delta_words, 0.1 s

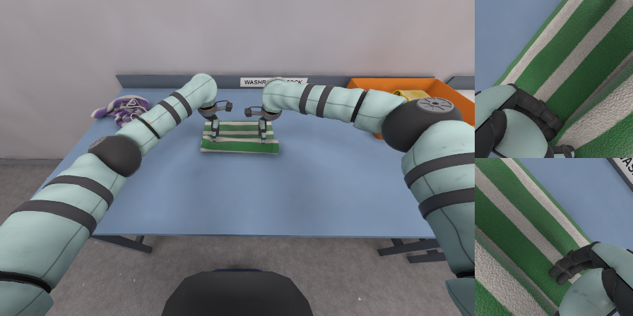R 96 440 436, -1 94 -34, 2 34 94, 57, tips 12 4 105, 18 74 105, 4 74 105. L -87 448 436, -1 86 -51, -2 -51 -86, 13, tips 13 -25 104, 17 -50 105, 3 -51 105. Base. Head 0 40. Camera 1278, 0 80 60, 100 0 0

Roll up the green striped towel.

R left 1 up 7 near 1 tipaway 7 close 1t500500500i500500500m500500500 L down 1 close 2t500498499i500501499m500501500 B500500500
